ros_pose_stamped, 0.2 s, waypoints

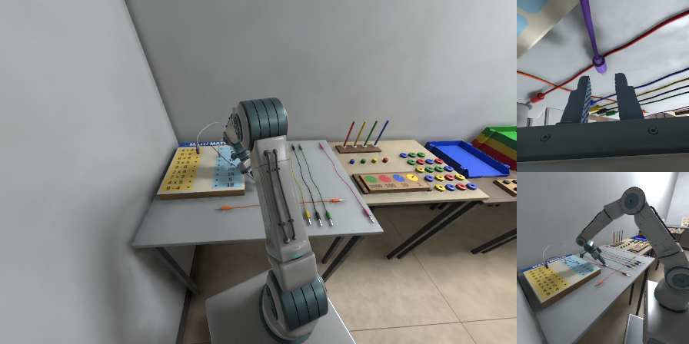R 483 -108 44, -51 -35 -79, 56 -83 1, 26. Base. Head -23 43. Camera -1 117 587, 67 -29 -68, -39 -92 0
pose: {position: {x: 0.4825, y: -0.1079, z: 0.0444}, orientation: {x: 0.904, y: 0.275, z: -0.311, w: 0.098}}
gripper: {position: 0.0256}
base: {forward: 0.0000, left: 0.0000, turn_left: 0.000}
head: {pan: -0.406, tilt: 0.749}

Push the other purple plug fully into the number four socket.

pose: {position: {x: 0.4799, y: -0.1077, z: 0.0320}, orientation: {x: 0.902, y: 0.299, z: -0.296, w: 0.100}}
